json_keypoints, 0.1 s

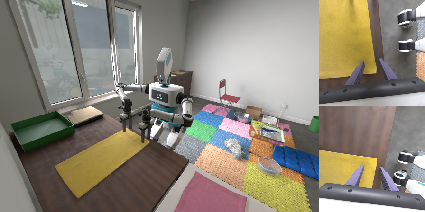R 472 -100 775, 5 0 -100, -100 -1 -5, 59. L 470 124 775, 5 0 -100, -100 -1 -5, 57. Base. Camera 1106 737 1478, -72 -55 -41, -62 79 3
{"right": {"points": [465.4, -100.2, 895.0, 510.9, -99.8, 777.2, 432.3, -100.6, 773.1]}, "left": {"points": [463.3, 124.7, 895.0, 431.6, 123.8, 773.1, 508.0, 124.9, 777.3]}, "base": [0.0, 0.0, 0.000]}

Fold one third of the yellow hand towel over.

{"right": {"points": [465.4, -100.2, 890.0, 510.9, -99.8, 772.2, 432.3, -100.6, 768.1]}, "left": {"points": [463.3, 124.8, 890.0, 431.6, 123.8, 768.2, 508.0, 124.9, 772.3]}, "base": [-0.2, 0.0, 0.000]}
